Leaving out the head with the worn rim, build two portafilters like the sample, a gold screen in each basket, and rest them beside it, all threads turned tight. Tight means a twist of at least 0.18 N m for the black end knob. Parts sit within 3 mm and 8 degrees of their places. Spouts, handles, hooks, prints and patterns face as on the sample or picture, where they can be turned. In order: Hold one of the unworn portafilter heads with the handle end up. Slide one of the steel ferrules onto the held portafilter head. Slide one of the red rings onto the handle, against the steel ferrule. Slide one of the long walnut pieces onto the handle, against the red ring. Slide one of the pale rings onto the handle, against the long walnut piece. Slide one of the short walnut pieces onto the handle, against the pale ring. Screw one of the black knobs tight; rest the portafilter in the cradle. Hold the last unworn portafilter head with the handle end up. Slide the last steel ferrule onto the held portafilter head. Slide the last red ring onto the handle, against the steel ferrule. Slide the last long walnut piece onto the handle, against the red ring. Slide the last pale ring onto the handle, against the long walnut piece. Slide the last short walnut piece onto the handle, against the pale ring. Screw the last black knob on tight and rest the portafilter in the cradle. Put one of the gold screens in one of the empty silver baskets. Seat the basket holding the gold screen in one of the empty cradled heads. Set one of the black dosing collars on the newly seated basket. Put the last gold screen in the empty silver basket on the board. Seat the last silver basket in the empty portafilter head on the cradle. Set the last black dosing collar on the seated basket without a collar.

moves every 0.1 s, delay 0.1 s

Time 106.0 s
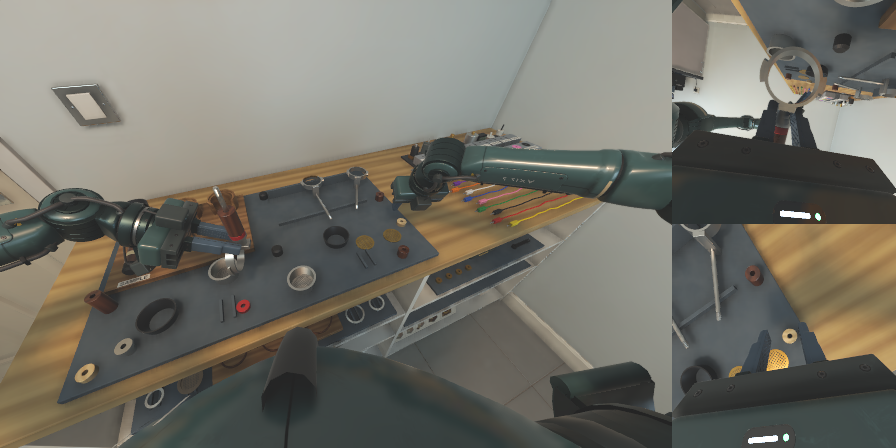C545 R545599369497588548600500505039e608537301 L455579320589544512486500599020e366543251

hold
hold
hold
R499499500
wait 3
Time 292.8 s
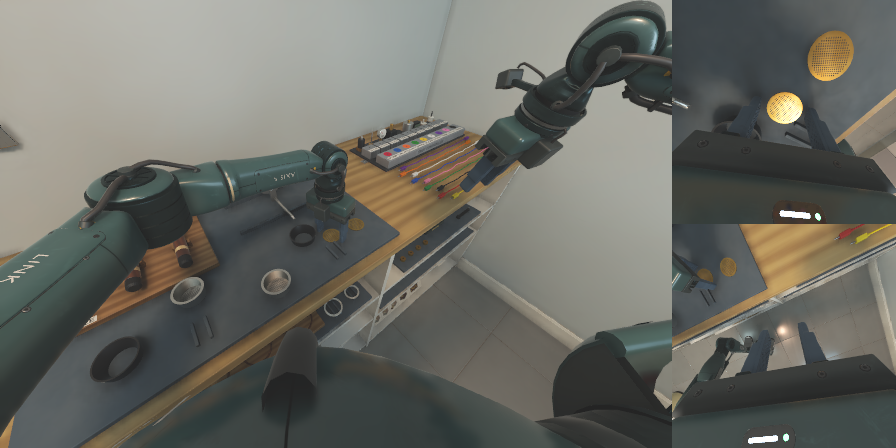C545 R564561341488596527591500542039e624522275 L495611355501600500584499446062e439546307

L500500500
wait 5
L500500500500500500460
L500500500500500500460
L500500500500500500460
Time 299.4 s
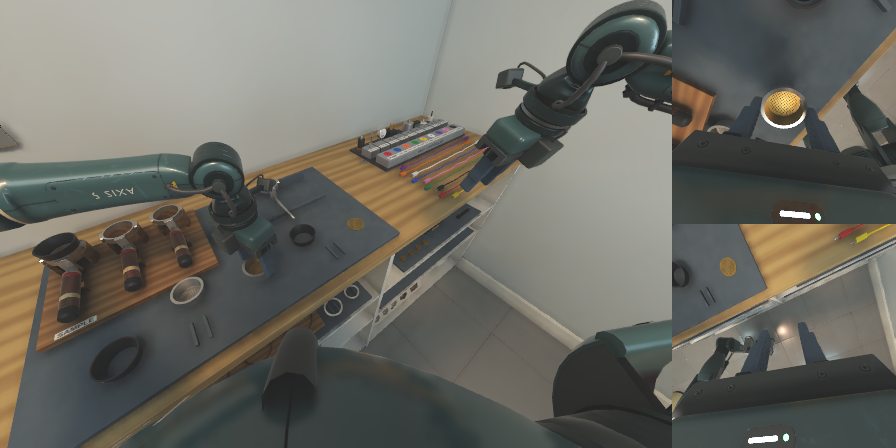C545 R564561341488596526591500542039e623522275 L456595322500600500583500444060e390535289

L452485524500503501500
L453485524500503501500
L452486524500503500500
L452486523501503500500
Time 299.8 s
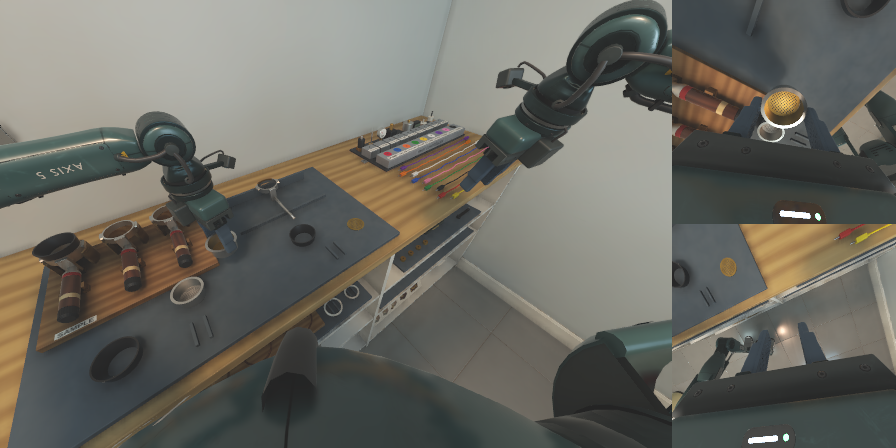C545 R564561341488596527591500542039e623522275 L436589331500600499580500440060e382533281

L452486523501503501500
L453485524500503501500
L453485524500503500500
L453486524
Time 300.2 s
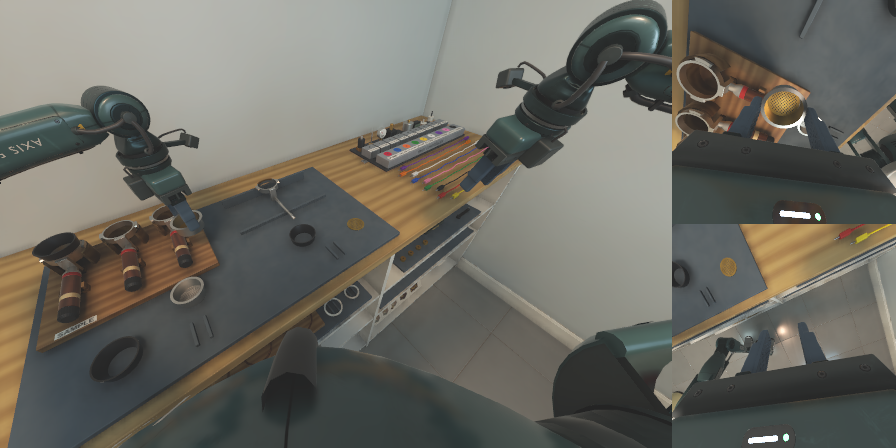C545 R564561341488596527591500542039e624522275 L418584340500600499578500438060e379532277

L452486523501502501500e503492503
L454488523501503501500
L457495522500503501500
L462505519500503500500
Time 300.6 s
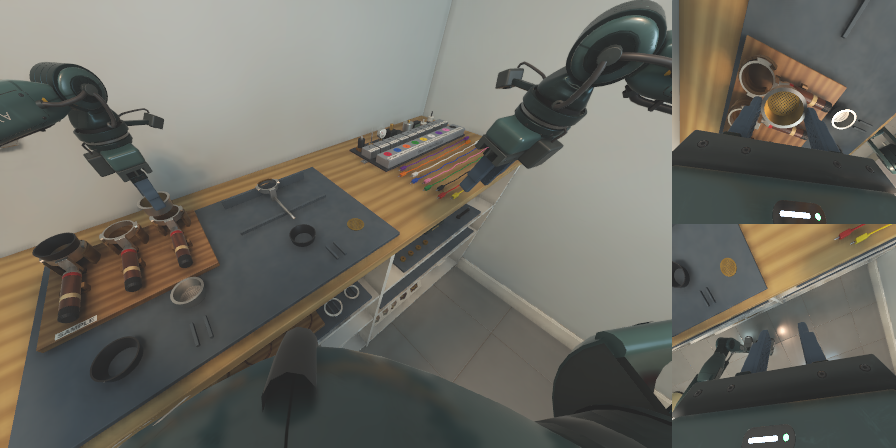C545 R564561341488596527591500542039e623522275 L396578351500600500576500435060e380530278

L473513514
L485515508
L494511503
hold
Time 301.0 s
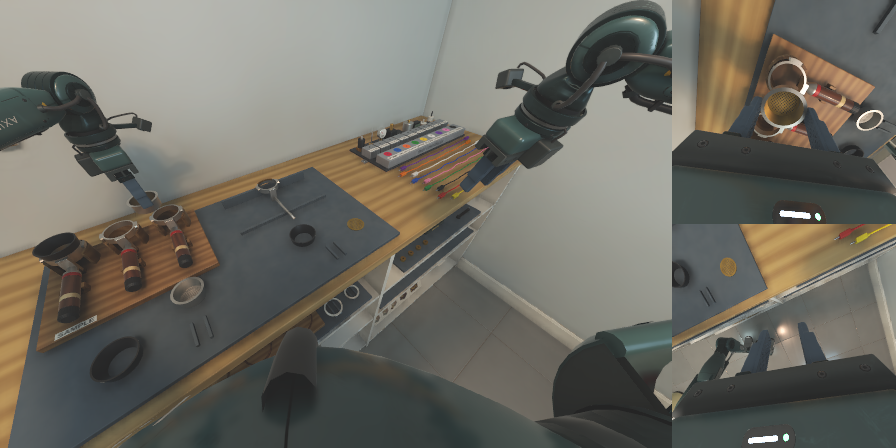C545 R564561341488596527591500542039e624522275 L386582356500600500574500433060e383532281

hold
hold
L507505506
L512510511500501500500
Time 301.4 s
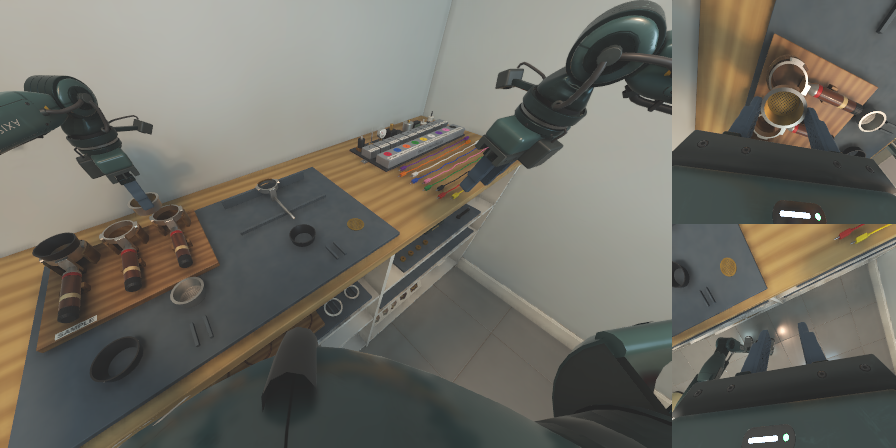C545 R564561341488596527591500542039e624522275 L386583356500600500574500433060e383533281

L512514511
L507514506
L503511502
L501507501500500500510
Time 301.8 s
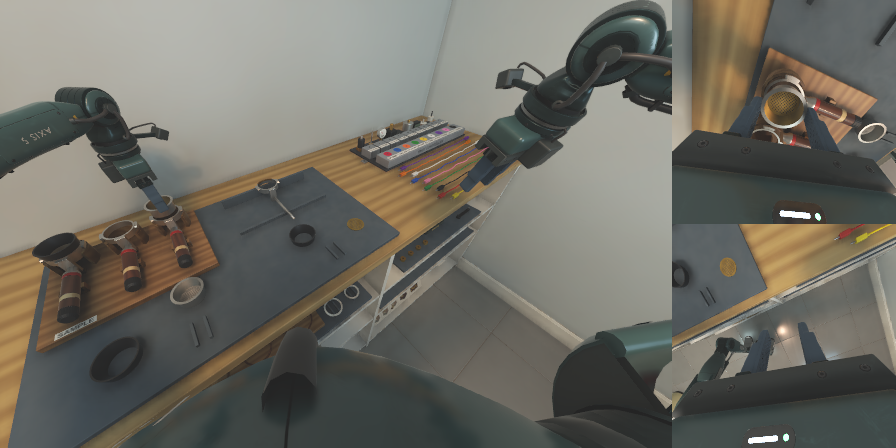C545 R564561341488596527591500542039e624522275 L390589360500600500574500432060e386535285

L500504501500500500508
L500502500
hold
hold
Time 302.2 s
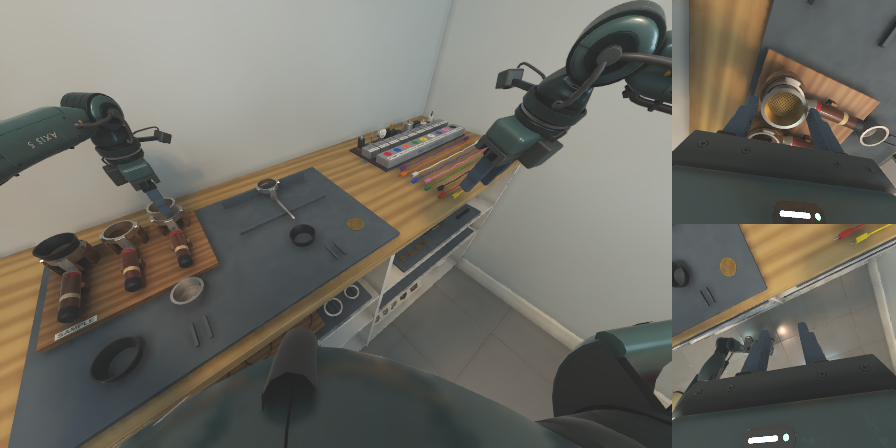C545 R564561341488596527591500542039e624522275 L390590360500600500574500432068e387536285

L500496500
L500493500500500500478
L500494500
hold
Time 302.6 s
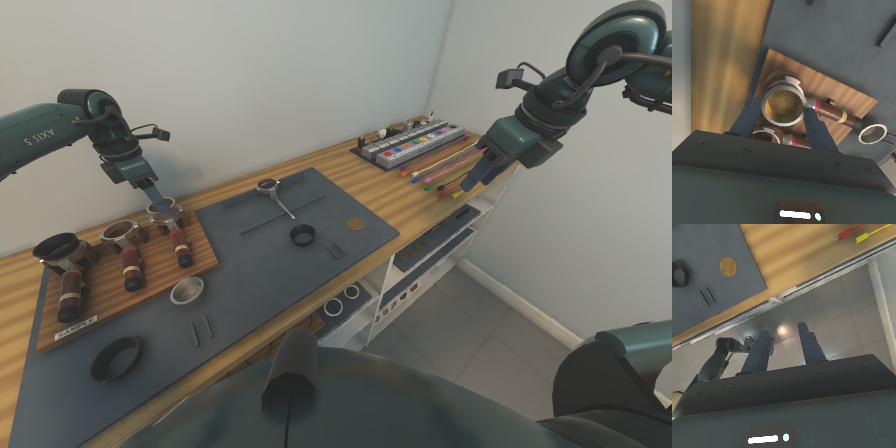C545 R564561341488596527591500542039e623522275 L390588360500600500574500432055e386535285

hold
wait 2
L500501500
L500503500
L500505500
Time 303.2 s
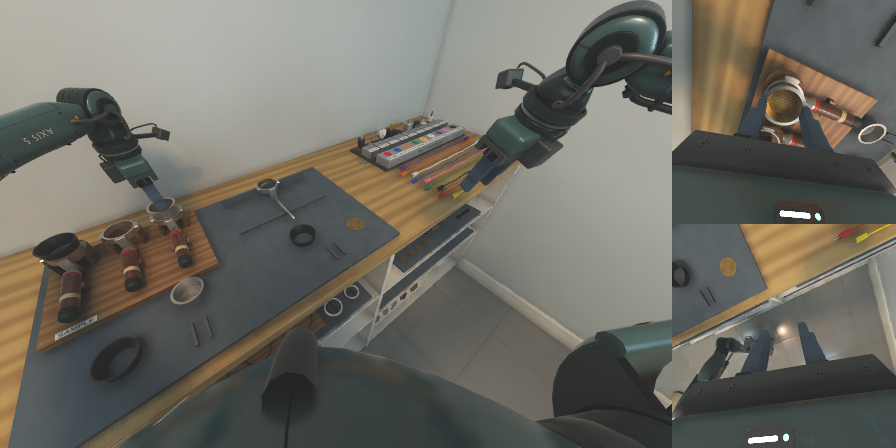C545 R564561341488596527591500542039e624522275 L390588360500600500574500432046e386535285

L500506500
L500507500
L500510500
L500512500
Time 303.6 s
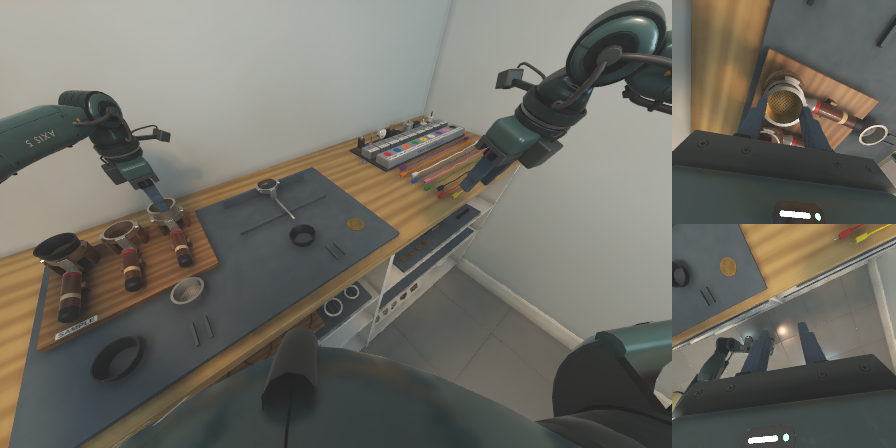C545 R564561341488596527591500542039e623522275 L390589360500600500574500432046e386535285

L500513500
L500513500
L500513500
L500514500
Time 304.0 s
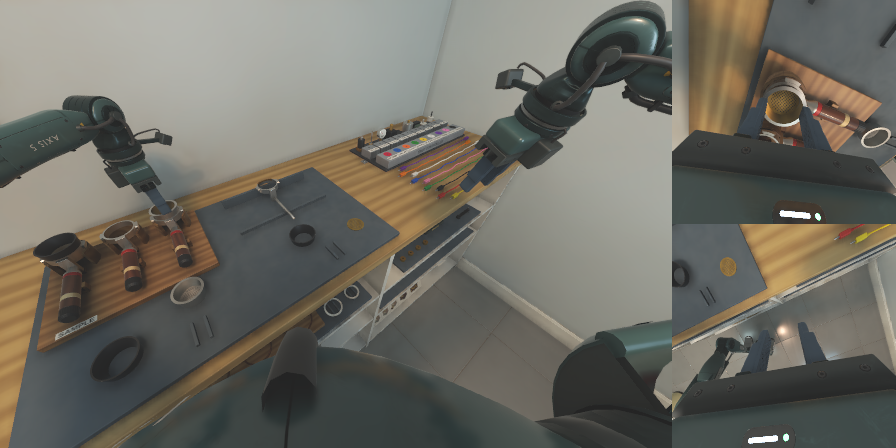C545 R564561341488596527591500542039e623522275 L390591360500600500574500432046e386536285

L500514500
L500514500
L500514500
L500514500
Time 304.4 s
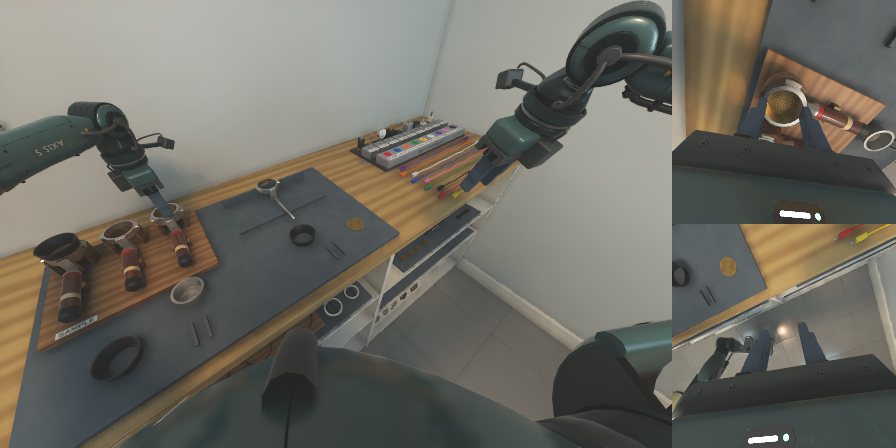C545 R564561341488596527591500542039e623522275 L390594360500600501574500432046e386537286

L500514500
L500513500
L500516500
L500518500
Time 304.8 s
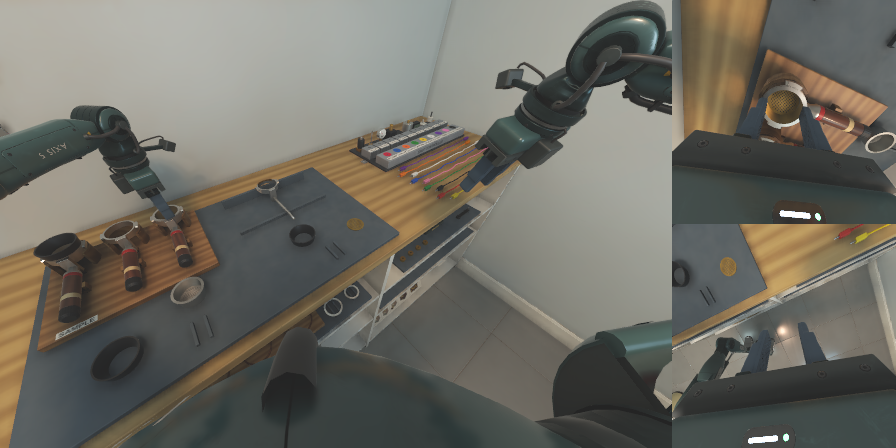C545 R563561341488596527591500542039e623522276 L390595361500600501574500432046e386538286

L499502501
hold
L500502501
hold
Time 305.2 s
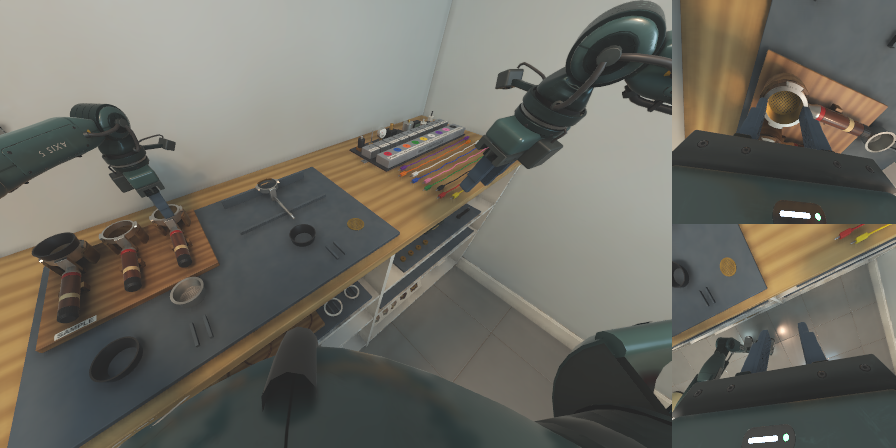C545 R564561341488596526591500542039e624522275 L390595360500600500574500432046e387538286

hold
hold
L504490498
L511480497500500500535
L529482497
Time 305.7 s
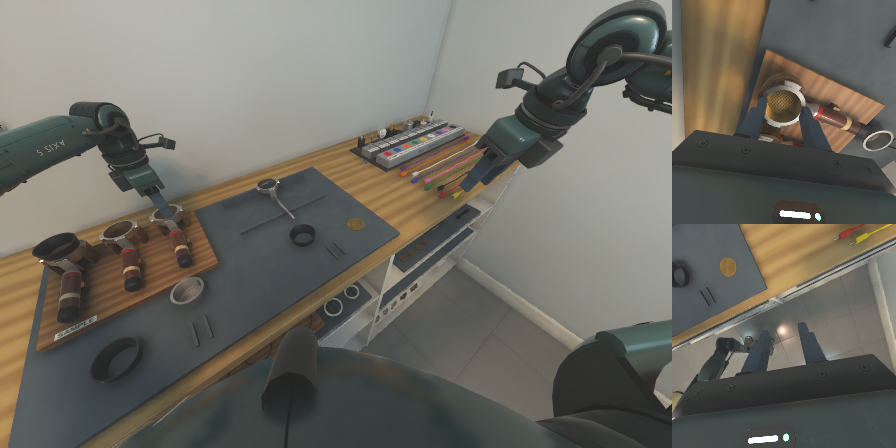C545 R564561341488596527591500542039e624522275 L390594360500600500574500432046e387537285

L547494495
L558502495
L559503495
L559502494
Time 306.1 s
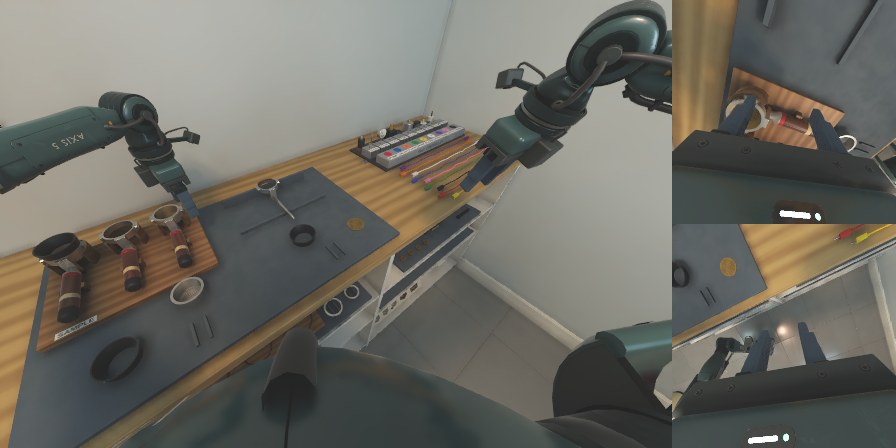C545 R564561341488596527591500542039e624522275 L410590358499600500574501432080e387535286

L558502494
L558502494
L558502494
L558502494
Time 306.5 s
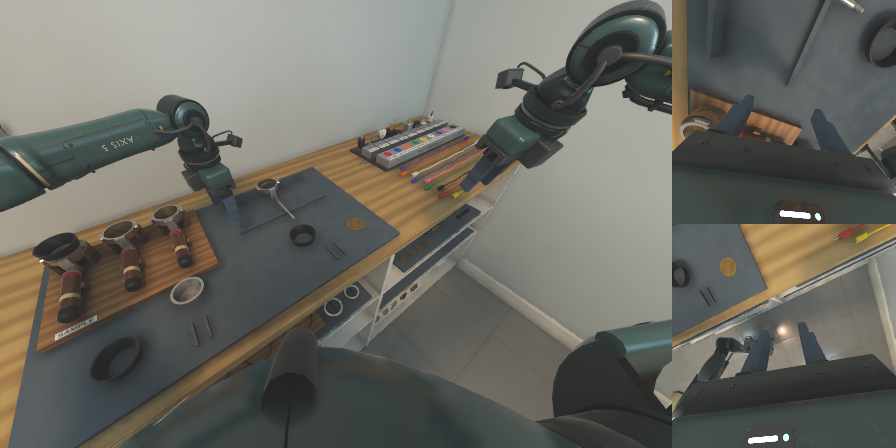C545 R564561341488596527591500542039e623522275 L435591355499600500574501432081e394536291

L558502494e528498518
L558502494e530498517
L557503494e533499517
L553509495
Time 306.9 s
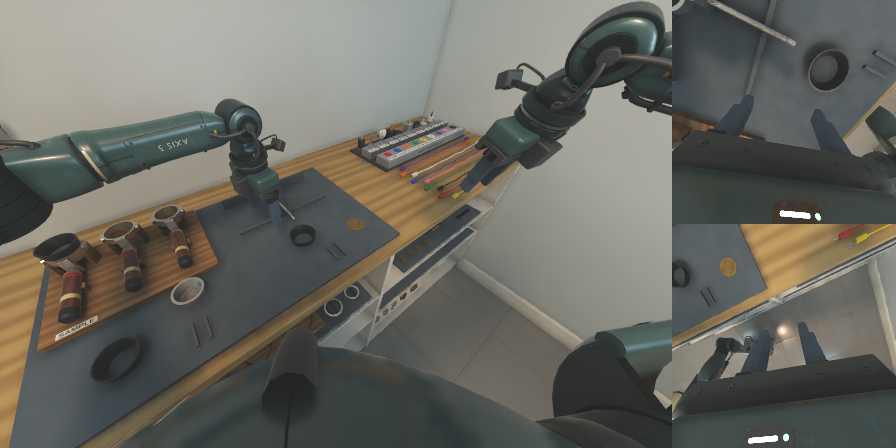C545 R564561341488596527591500542039e624522275 L459592353499600500574501432081e405535298

L546515496
L531519497
L518518498
L507511500
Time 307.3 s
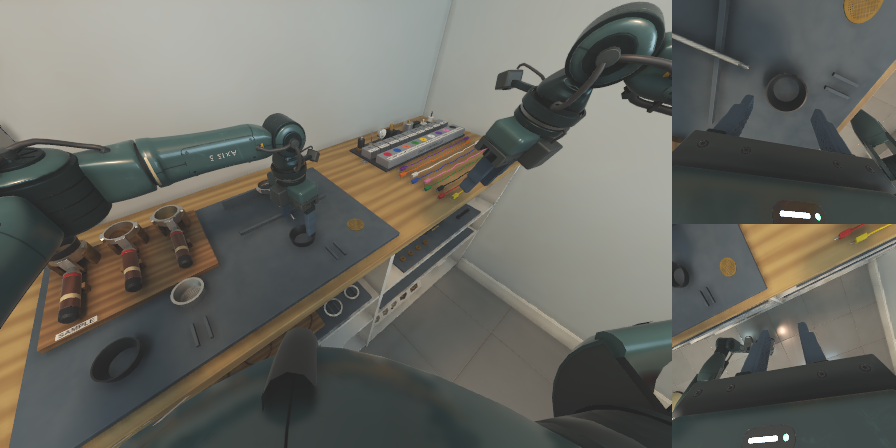C545 R564561341488596527591500542039e623522275 L476598351499600500574501432081e417538304

L502504500
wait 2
L500500500
hold
L500504501499500500500
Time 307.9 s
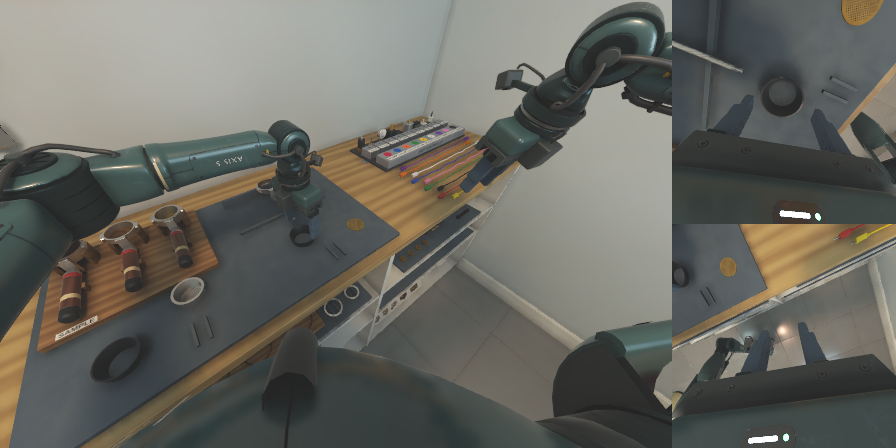C545 R564561341488596527591500542039e624522275 L477600351500600500574500432081e419539304

L499511502
L498515502
L499516501500501499500
L500514500
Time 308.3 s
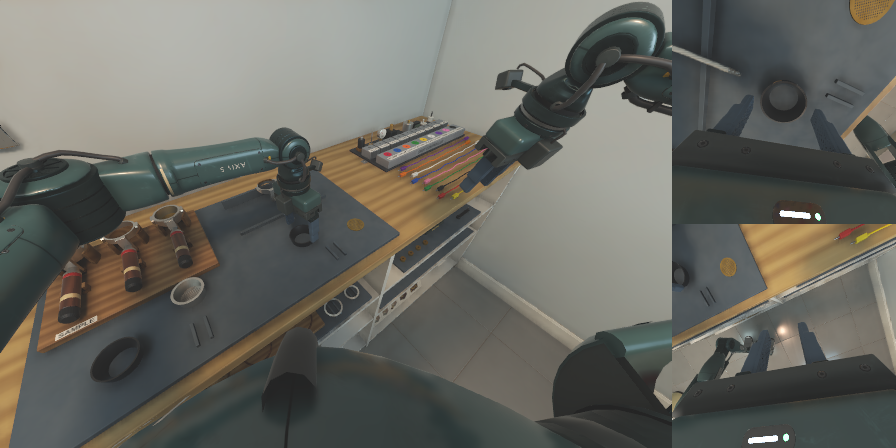C545 R564561341488596527591500542039e624522275 L476603352500600499574500432081e419541304

L499511500
L500507501
hold
L500501500
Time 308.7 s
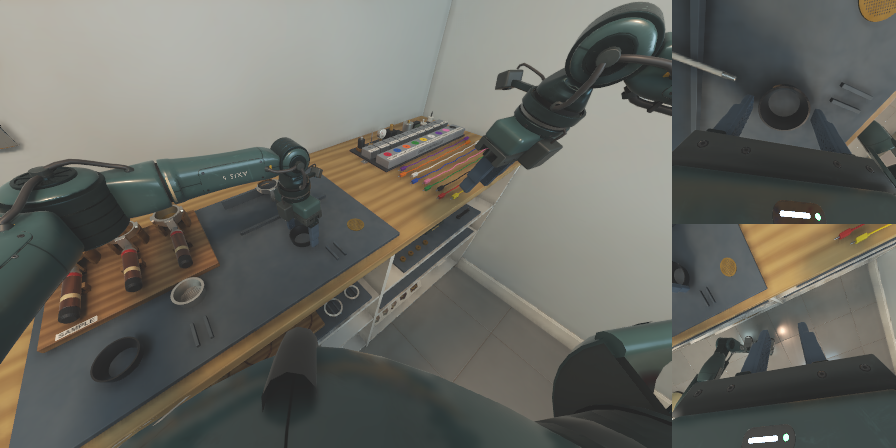C545 R564561341488596527591500542039e624522275 L476608352501600499573499432081e419544304

hold
L500500500500500500460
L500500500500500500460
L500500500500500500460
L500500500500500500460
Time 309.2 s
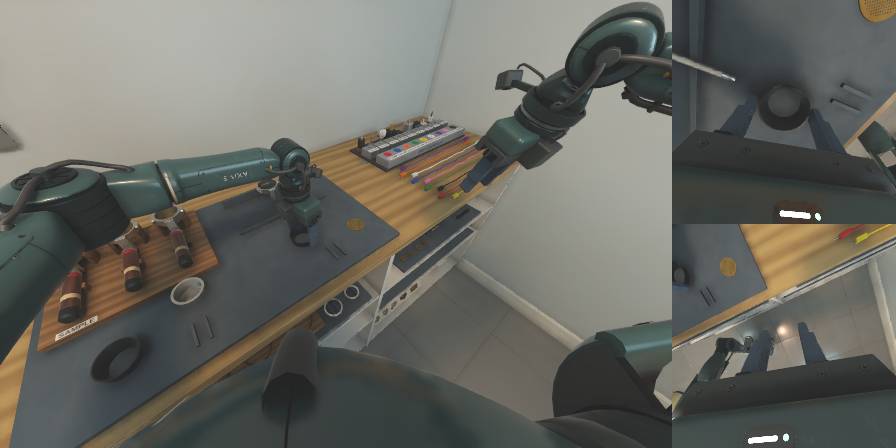C545 R564561341488596527591500542039e624522275 L476608352501600499573499432068e419544304

L500500500500500500490
L500500500500500500490
L500500500500500500490
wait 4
L497488500
L492476500
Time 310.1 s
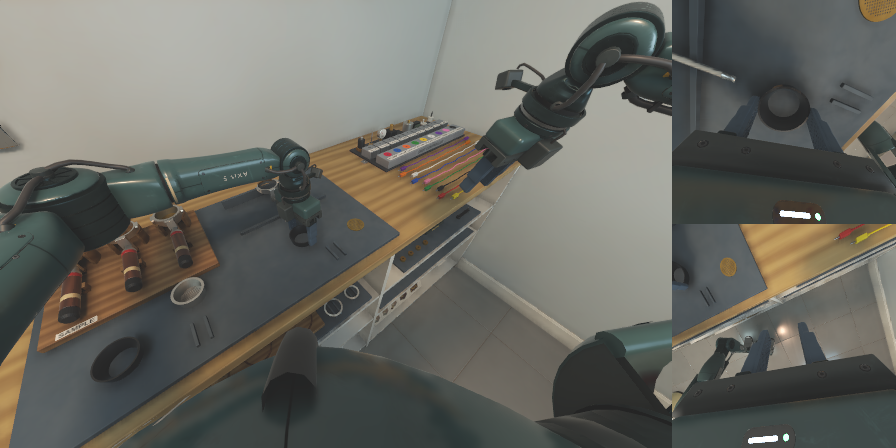C545 R564561341488596527591500542039e624522275 L476608352501600499573499432066e419544304

L476472501
L459476501
L448481502
L446484502500500501500
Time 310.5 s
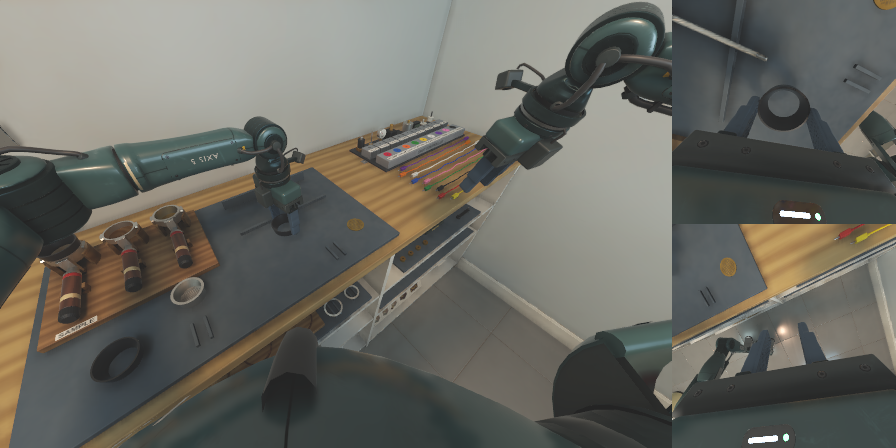C545 R564561341488596527591500542039e624522275 L464598352501600500573499432066e412539302

L447485502
L447485502
L446486502
L446486502
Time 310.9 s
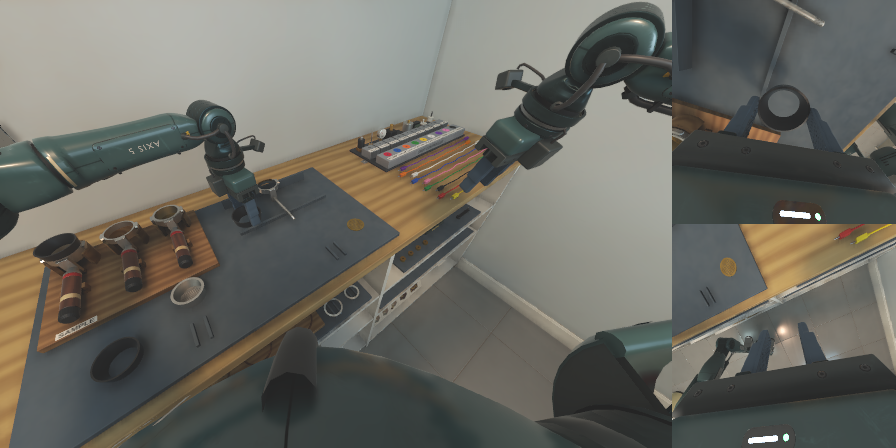C545 R564561341488596527591500542039e624522275 L442591353500600500573500432066e398536294

L446485502
L446485502
L446485502
L446485502
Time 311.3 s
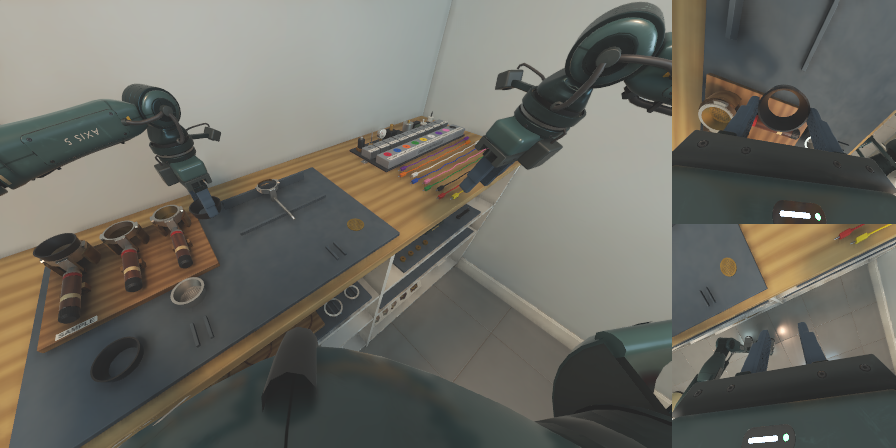C545 R564561341488596527591500542039e624522275 L419585354500600499573499432066e389534287

L447485502
L447487502501500501500
L450495502
L456505502
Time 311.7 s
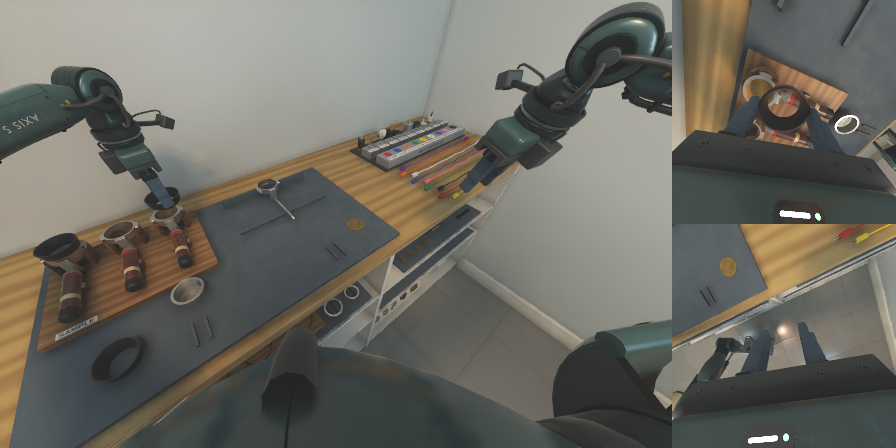C545 R564561341488596527591500542039e624522275 L397580355500600500573500432066e384532282

L469513502
L482515501
L493510500
hold
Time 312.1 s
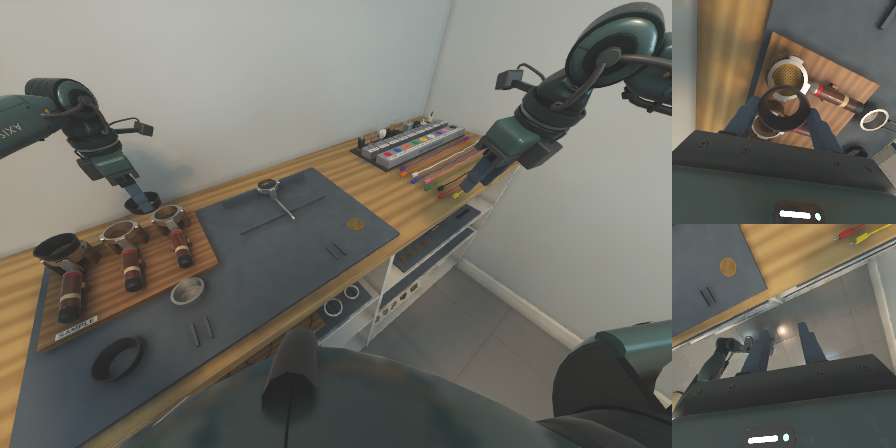C545 R564561341488596527591500542039e624522275 L385584355500600500573500432066e382534281

hold
L507505507
L513510512500500499500
L514514512e511502513
